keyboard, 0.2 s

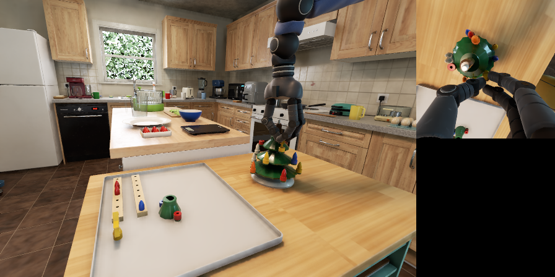R 233 143 587, 8 100 -4, 68 -9 -73, 0, tips 0 -10 176, 15 13 178, -15 4 176. Base. Camera 318, 1 26 97, 100 -3 0

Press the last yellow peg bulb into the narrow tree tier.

> f2
